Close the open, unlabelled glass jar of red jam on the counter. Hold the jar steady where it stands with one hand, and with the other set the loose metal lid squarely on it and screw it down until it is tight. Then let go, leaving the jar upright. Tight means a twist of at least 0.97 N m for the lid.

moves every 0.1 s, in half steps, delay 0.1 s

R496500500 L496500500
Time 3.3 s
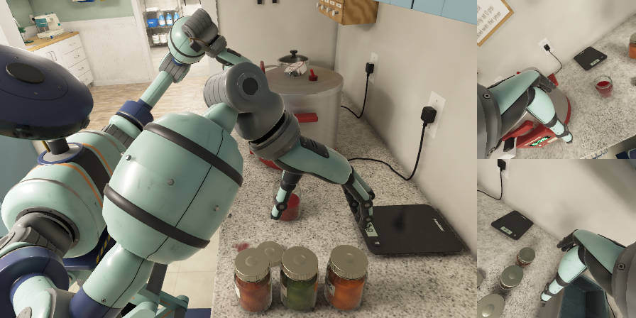C532 R523577333500600499600500499096t515488623i521606624m504606625r487607622e446575289 L495575457501600501400501501096t515512623i521394624m504394625r487393622e431567520

R492500511t500503501i500497501m500496500r500496500 L498500492495498498500
R486504526t500505501i500495501m500495500r500495500 L500502480489494496500
R478510548m500495500r500495500 L503512468480490494500
R472516564t500503501i500497500m500499500r500497500 L507526459472486491500
R469520570t500508502i500496501m500498500 L511540462468482488500
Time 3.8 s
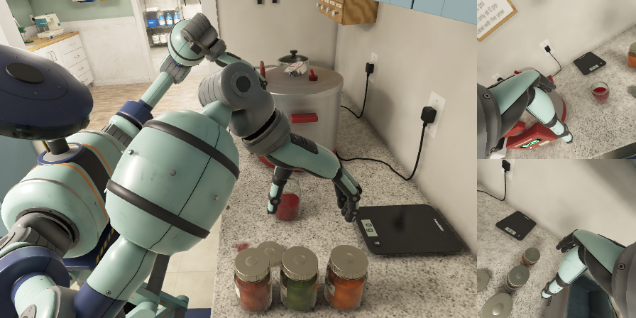C532 R519579342500600499600500499093t515493624i521600625m504601625r488601622e447575290 L496578450505599488400505494096t515512623i521394624m504394625r487393622e432569521

R469524572t500501500i500499500 L510548469466482489500
R469530572t500505501i500497501 L509554476466482489500
R470534567t500509501i500494501m500497500 L509556481466484489500
R471538565t500498499i500501499m500499500 L509560482465482487500
R472544562502500499500i500503499 L509562487465482487500e499544516
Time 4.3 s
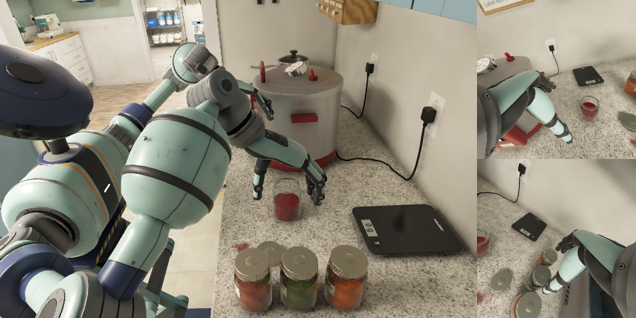C532 R512588360500600499600500499080t515502626i521594626m504598625r488600622e451576295 L500592443519590461403510476096t515512623i521394624m504394625r487393622e431579527

R474552558m500501500 L510564489468482488500
R476556553 L508562489468484488500
R479560545 L508564489466484489500
R481566540 L507564490466482489500
R485570534 L507564492466482489500
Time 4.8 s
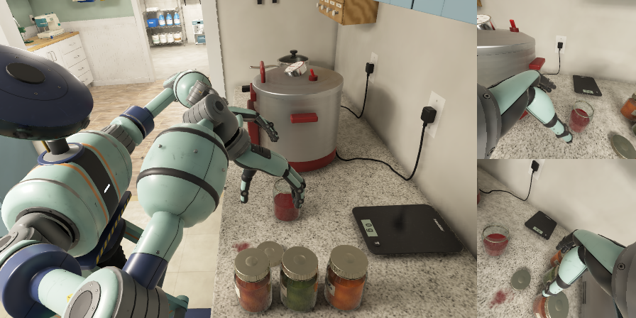C532 R507603373500600500600500499089t515495624i521599625m504599625r488600622e456581299 L504608439535572440410509458096t515512623i521394624m504394625r487393622e428591532

R486574526 L508564489466482489500
R488578521 L508566489466482489500
R492576515 L508564489468482488500e524548491
R494572511 L508560489471484489500e527548487
R494562507 L507550490473486490500e529546486
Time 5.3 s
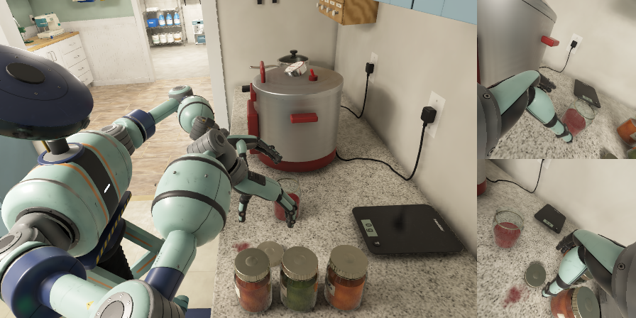C532 R505621378500600500600500499089t515495624i521599625m504599625r488600622e459588299 L507623437550551430417504444096t515512623i521394624m504394625r487393622e430601533

R495550503e508528503 L505542491481490493500e526538485
R496536500e504524500 L504536489489494496500e524528485
R497520499 L503524492
hold
hold
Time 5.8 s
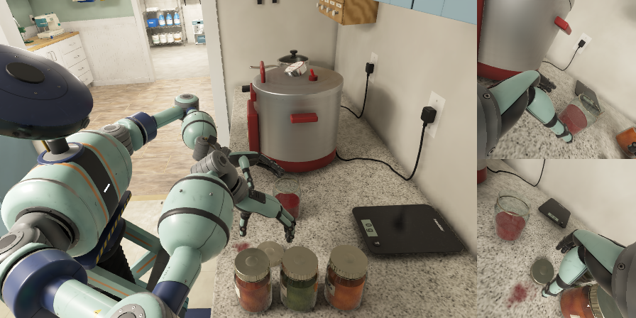C532 R505632378500600500600500499089t515495624i521599625m504599625r488600622e460594298 L509632434556541428421500439096t515512623i521394624m504394625r487393622e434610530

hold
R496498502
hold
hold
R496498502 L496498500
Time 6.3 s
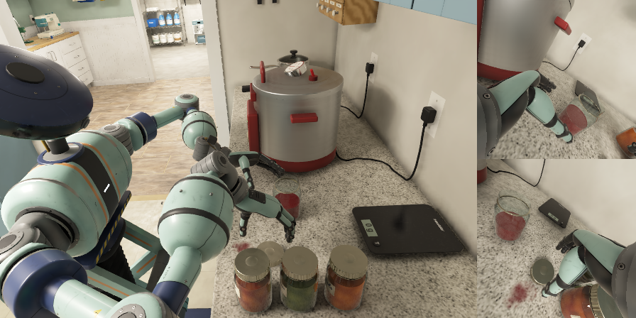C532 R505632378500600500600500499089t515495624i521599625m504599625r488600622e460594299 L509632434556541428421500439096t515512623i521394624m504394625r487393622e434610530

R495496503
hold
R496498500
hold
R498502501 L500500496
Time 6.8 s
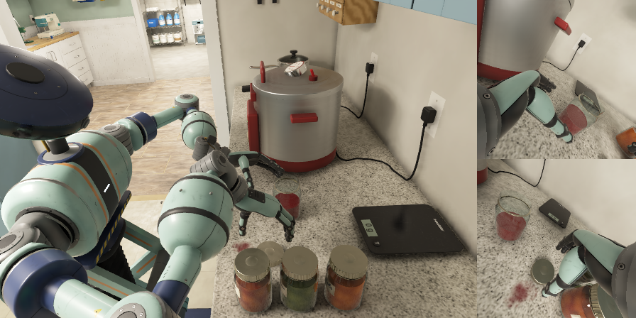C532 R504632379500600500600500499089t515495624i521599625m504599625r488600622e460594299 L509632434556541428421500439096t515512623i521394624m504394625r487393622e434610531

R501512502 L508506483
R504524503 L516514468e545522468
R505536502 L525520455e554540459
R505542502 L532520450e556554450
R503544501 L535516446e552562447
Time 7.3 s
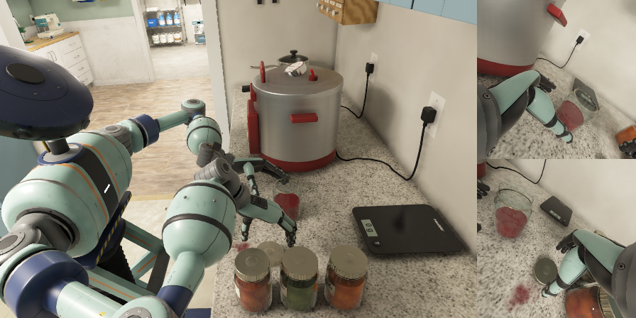C532 R506639379500600500600500499089t515495624i521599625m504599625r488600622e460597299 L514636426555541428421500439096t515512623i521394624m504394625r487393622e443616523

R498542501 L534514449e548552447
R496536502 L528508456e542530452
R498528501t500503500i500498500m500498500r500498500 L523502465t500498501i500502501m500502500r500502500e535510462
R498520501t500506500i500495500m500495500r500495500 L517500475t500496501i500505501m500505500r500505500
R497514499i500495500m500495500 L511500482t500496501m500505500r500505500
